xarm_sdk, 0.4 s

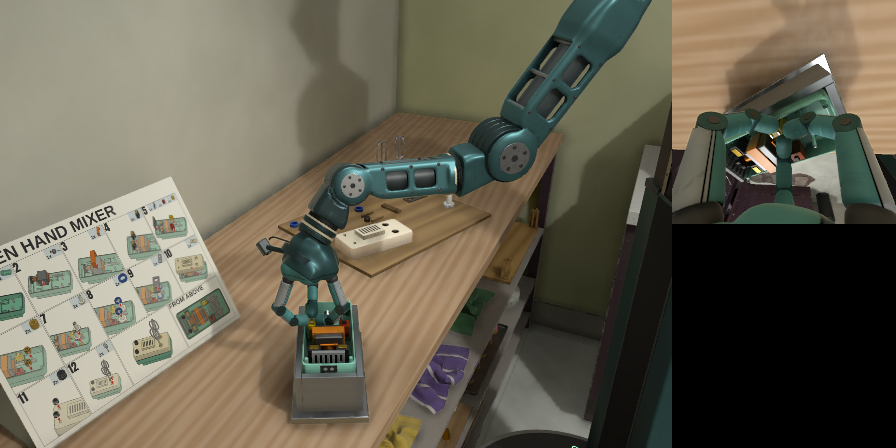R 576 169 94, -1 7 -100, -85 -52 -3, 9, tips 0 -16 136, 7 4 132, -13 7 136. Base. Camera 511 1020 702, 2 -89 -45, -100 -2 -1
arm.set_servo_cartesian([576.1, 169.3, 93.5, -178.2, 3.5, -58.7])
arm.set_gripper_position(52)
arm.move_thumb(0.0, -15.7, 136.1)
arm.move_index(6.8, 3.9, 132.3)
arm.move_middle(-12.9, 7.5, 136.4)
base.move(0.0, 0.0, 0.0)

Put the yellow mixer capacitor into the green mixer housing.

arm.set_servo_cartesian([576.2, 169.3, 93.2, -178.3, 3.5, -58.7])
arm.set_gripper_position(95)
arm.move_thumb(0.0, -20.0, 135.9)
arm.move_index(9.9, 6.0, 132.4)
arm.move_middle(-16.2, 9.6, 136.3)
